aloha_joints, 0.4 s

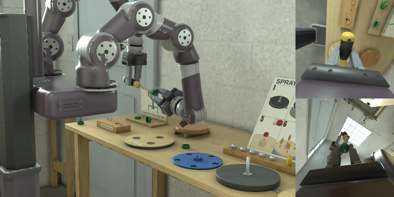R joints 5 52 48 70 -94 -101 -29, 418 -3 200, -1 98 18, -77 11 -63, 29. L joints -9 20 12 110 -10 39 -73, 415 155 231, -1 11 -99, 100 1 -1, 33. Torso joints 821. Base. Camera -526 -1237 447, 58 80 -17, 81 -59 1
[-0.163, 0.352, 0.217, 1.925, -0.172, 0.684, -1.267, 0.35, 0.093, 0.906, 0.830, 1.224, -1.638, -1.765, -0.509, 0.31, 0.821, 0.000, 0.000, 0.000]

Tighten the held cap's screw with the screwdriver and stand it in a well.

[-0.163, 0.350, 0.219, 1.929, -0.165, 0.676, -1.275, 0.00, 0.091, 0.972, 0.685, 1.344, -1.644, -1.760, 0.441, 0.20, 0.821, 0.000, 0.000, 0.000]
